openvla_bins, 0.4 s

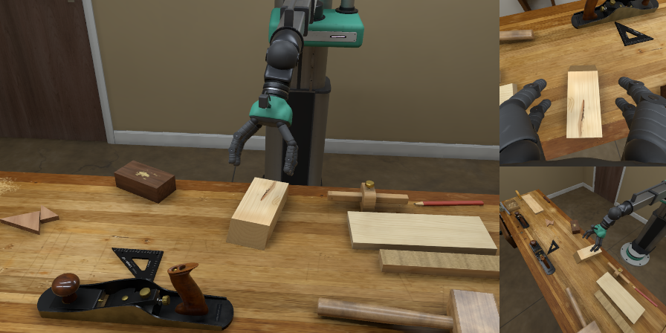R 26 -6 1043, -19 98 -8, -95 -16 26, 108, tips 18 -62 146, 18 62 147, -18 62 147, -18 -62 147. Camera 685, 0 -85 -53

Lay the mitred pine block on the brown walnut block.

128 156 146 128 128 128 219 128 128 128 128 128 128 128 128 128 128 128 128
